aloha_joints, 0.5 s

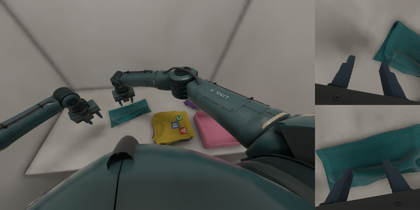R joints 78 -8 -102 44 80 -65 45, 578 64 885, 21 5 -98, 20 -98 0, 57. L joints 54 49 -67 102 60 -82 -104, 481 231 903, 18 -3 -98, 44 -89 10, 46. Torso joints 460. Base. Head -14 50. Camera 104 -19 1384, 62 -16 -77, -24 -97 0
[0.946, 0.849, -1.161, 1.784, 1.045, -1.437, -1.822, 0.41, 1.366, -0.141, -1.784, 0.771, 1.403, -1.141, 0.790, 0.51, 0.460, 0.000, 0.000, 0.000, -0.245, 0.873]

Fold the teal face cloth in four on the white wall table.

[0.950, 0.850, -1.160, 1.787, 1.049, -1.441, -1.821, 0.42, 1.373, -0.139, -1.784, 0.775, 1.407, -1.143, 0.790, 0.51, 0.412, 0.000, 0.000, 0.000, -0.245, 0.873]
